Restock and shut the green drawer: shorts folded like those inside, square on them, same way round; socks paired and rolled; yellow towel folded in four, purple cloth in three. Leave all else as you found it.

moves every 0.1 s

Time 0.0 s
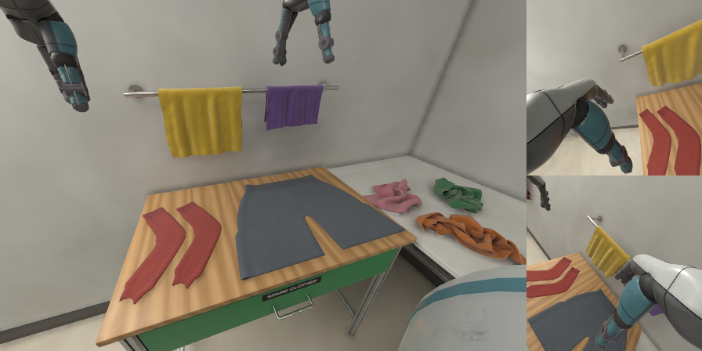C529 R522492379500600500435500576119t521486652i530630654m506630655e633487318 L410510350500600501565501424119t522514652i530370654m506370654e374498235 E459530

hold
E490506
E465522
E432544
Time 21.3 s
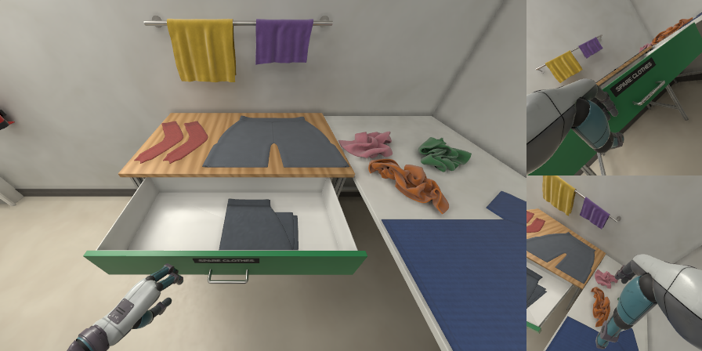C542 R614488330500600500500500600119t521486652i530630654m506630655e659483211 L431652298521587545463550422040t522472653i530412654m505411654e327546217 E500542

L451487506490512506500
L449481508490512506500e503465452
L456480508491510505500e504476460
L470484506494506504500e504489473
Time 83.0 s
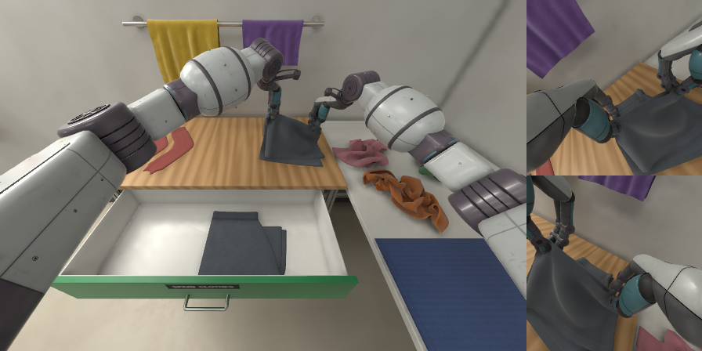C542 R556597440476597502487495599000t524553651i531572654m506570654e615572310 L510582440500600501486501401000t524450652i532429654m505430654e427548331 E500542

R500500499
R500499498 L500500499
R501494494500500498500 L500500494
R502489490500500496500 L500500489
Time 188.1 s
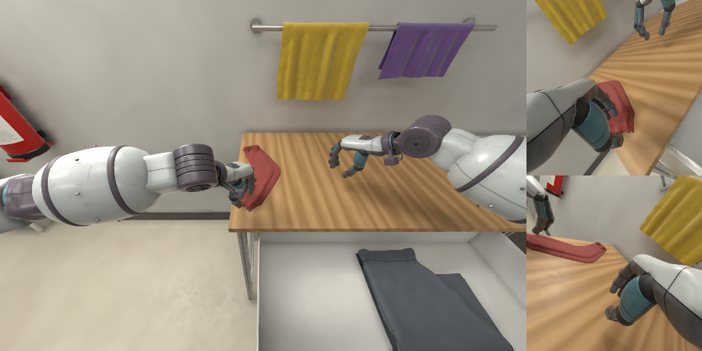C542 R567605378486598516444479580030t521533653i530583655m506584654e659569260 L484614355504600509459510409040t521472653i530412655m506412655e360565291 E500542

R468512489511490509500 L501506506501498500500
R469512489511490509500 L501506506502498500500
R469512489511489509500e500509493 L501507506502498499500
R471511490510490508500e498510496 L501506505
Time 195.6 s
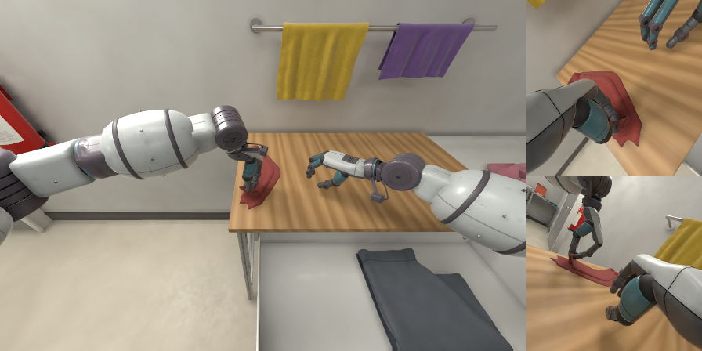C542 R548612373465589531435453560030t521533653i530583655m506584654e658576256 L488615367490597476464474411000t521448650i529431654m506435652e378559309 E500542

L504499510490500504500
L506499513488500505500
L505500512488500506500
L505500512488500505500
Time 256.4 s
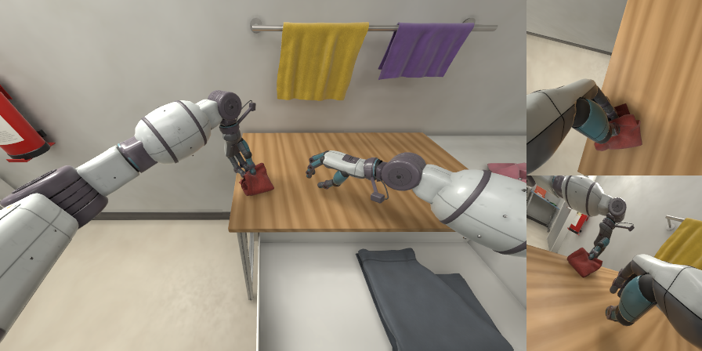C542 R548612373465589531435453560030t521533653i530583655m506584654e658576256 L488614387555570454554428455001t520452652i527430654m506432653e395574315 E500542

L498507501
L498505502t505470487
Lt504479492i502514495m501503498
Lt502498498i502500498m500494500
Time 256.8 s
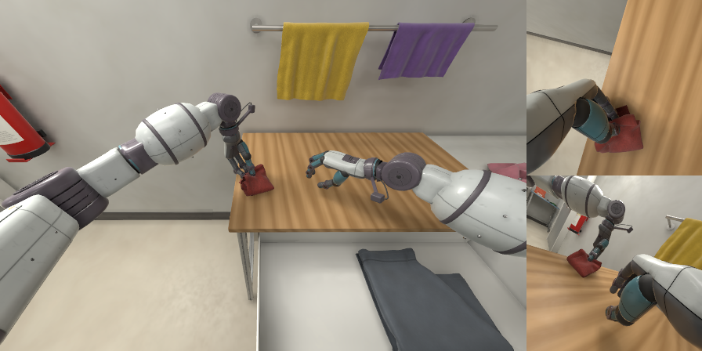C542 R548612373465589531435453560030t521533653i530583655m506584654e658576256 L487616387555570454553428455001t521452652i529430654m506431653e395575315 E500542

L500500500t501511500i502491500m500489501
Lt500513501i500490500m500489501
Lt500514501i500490501m500491501
Lt500506501i500496501m500497501
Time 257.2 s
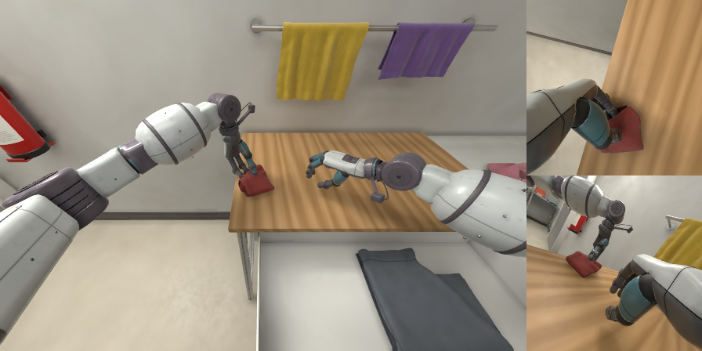C542 R548612373465589531435453560030t521533653i530583655m506584654e658576256 L487616387555570454554428455024t521464653i530420654m506420654e395575315 E500542

Lt500501500
Li500501500m500501500
Lt500498500
Li500501500
L499499501
Lt500498500i500502500m500501500
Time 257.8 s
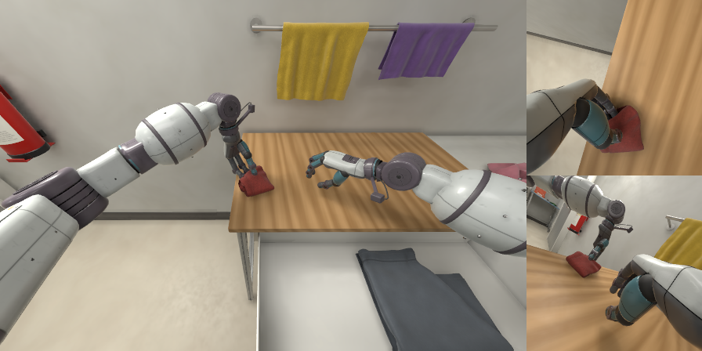C542 R548612373465589531435453560030t521533653i530583655m506584654e658576256 L487616388555570454554428455024t521464653i530420655m506419654e395575315 E500542

L499498500t500495499i500504499m500502500
L500498500t500501500i500500499m500501500
L499498501t500502500i500499500
L499498502t500504501i500496501m500498500
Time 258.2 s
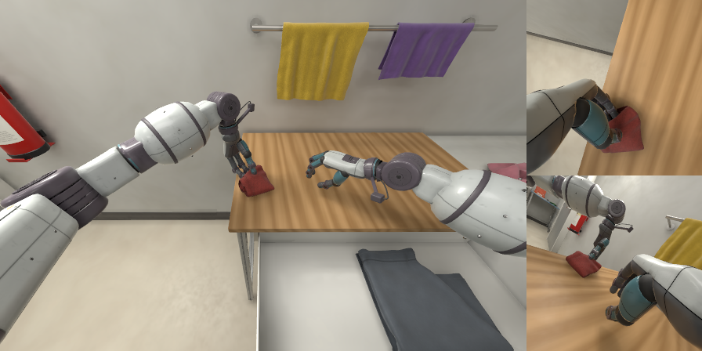C542 R548612373465589531435453560030t521533653i530583655m506584654e658576256 L487615388555570454554428455022t521463653i530421654m506421654e395575315 E500542

L496497503501501501500t500504500i500496500m500496500
L494495506502502502500t500503500i500497500
L491492509502502502500
L489490510502501502500
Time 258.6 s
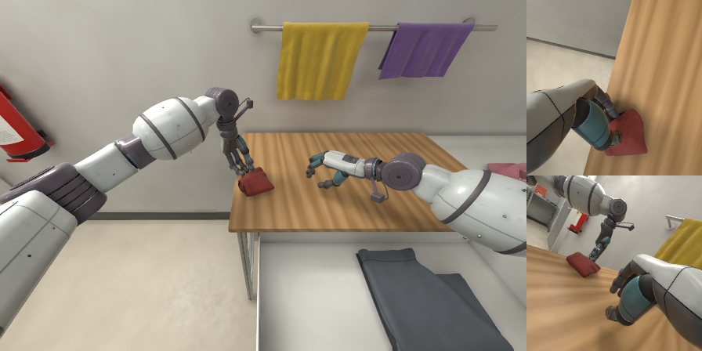C542 R548612373465589531435453560030t521533653i530583655m506584654e658576256 L484613391552572454554431453030t521467653i530417654m506417654e395573316 E500542

L490489509502501502500
L493489507503502503500t500502500i500498500m500498500
L497489503506506505500t500506500i500495500m500495500
L501487499510509508500t500509500i500492500m500492500e496485502
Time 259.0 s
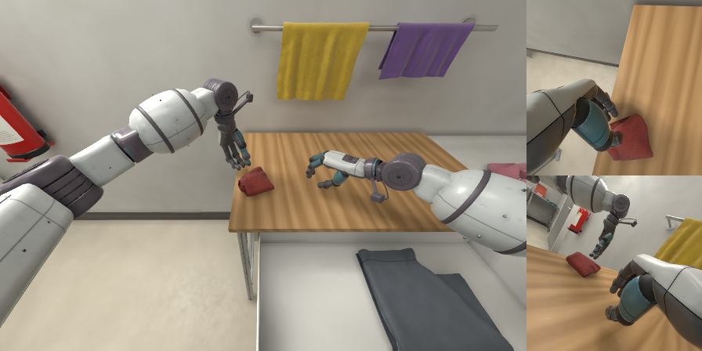C542 R548612373465589531435453560030t521533653i530583655m506584654e658576256 L481608393545578457555437445036t521470653i530414654m506413654e395569317 E500542

L503486496512510509500t500511500i500490500m500490500e495484502
L503486494512510509500t500511500i500489500m500489500e494486501
L503486492512511509500t500511500i500489500m500489500
L505485491512511509500t500509500i500491500m500491500
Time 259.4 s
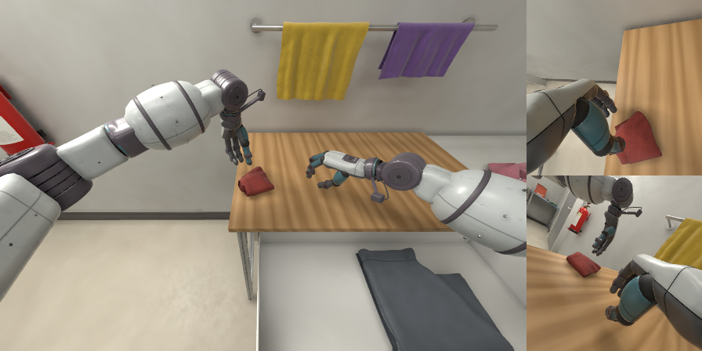C542 R548612373465589531435453560030t521533653i530583655m506584654e658576256 L481602391527590467552457426063t521483653i530400655m506400654e392562317 E500542

L507484488512511509500m500495500
L507484486512510509500
L508483484512510508500
L509484483511510508500
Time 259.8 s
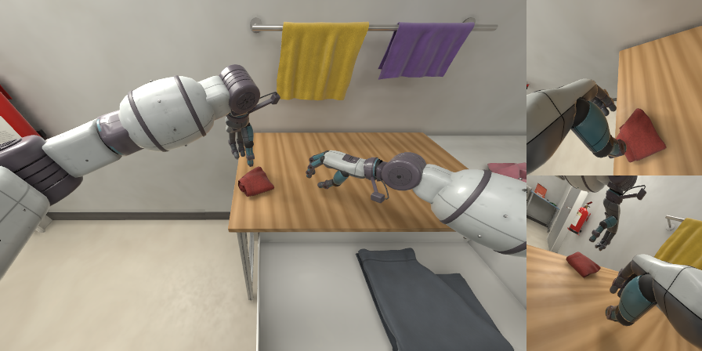C542 R548612373465588531435453560030t521533653i530583655m506584654e658576256 L484596386513597479546475414070t521487653i530397655m506397654e390558317 E500542

L506490488506506505500
L502496496502502502500
L500501500
hold
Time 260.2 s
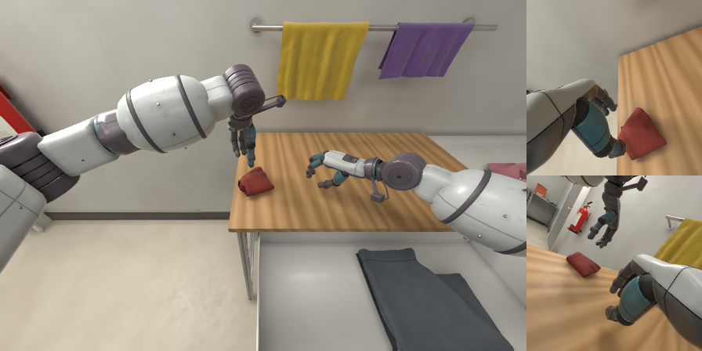C542 R548612373465589531435453560030t521533653i530583655m506584654e658576256 L485594383507599485542483411070t521487653i530397654m506397654e390556317 E500542

R499499500t500498500i500502500m500501500 L499499500t500496500i500502500m500502500
R496495500499500499500t500495500i500505500m500505500 L492494500502502501500t500495500i500505500m500505500
R491491501498501498500t500492500i500509500m500508500 L485489500504505501500t501492500i500504500m500502500e484490492
R487489501498501497500t500490500i500511500m500510500 L481486500505505501500t500499500i500501500m500501500
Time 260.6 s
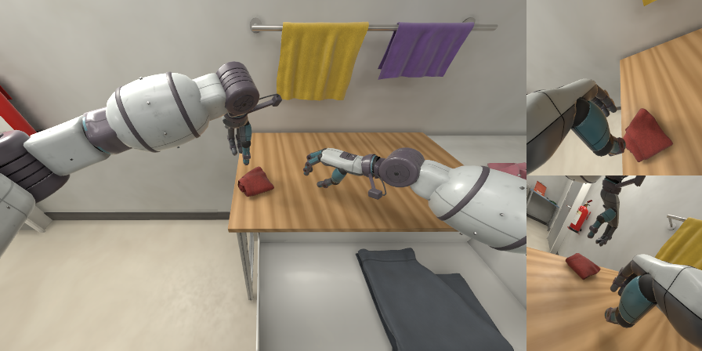C542 R545610373467590530434456561042t521527653i530590655m506590654e657576258 L480591383505599488538487408061t521481653i530401655m506400655e386554316 E500542

R486489500498501497500t500489500i500511500m500511500 L480485500506505502500t500499500i500501500m500501500
R487491501497501497500t500488500i500511500m500511500 L481487500506505502500t500501500m500502500
R487490502497501497500t500491500i500508500m500509500 L483487500505505502500
R486491502497501497500 L483487501505505501500i500501500
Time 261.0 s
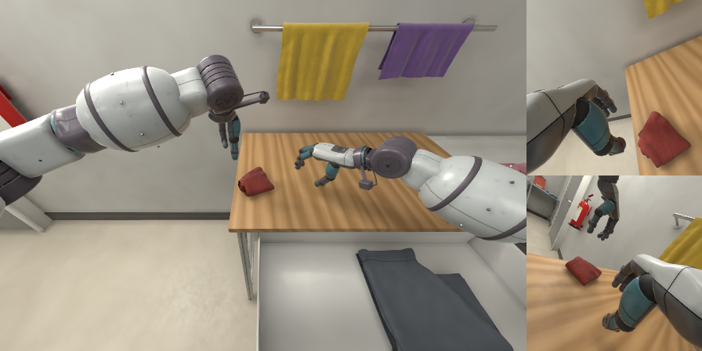C542 R540606373472592527433461564067t521514653i530602655m506602654e654577264 L473585384502600496531496405060t521482653i530401655m506402655e378551311 E500542

R485492501498501497500 L483487500505505501500
R484493501497501497500 L483488500506505502500
R484493501497501497500 L483489500506505502500
R484494502498501497500 L485490500505505502500e483493487
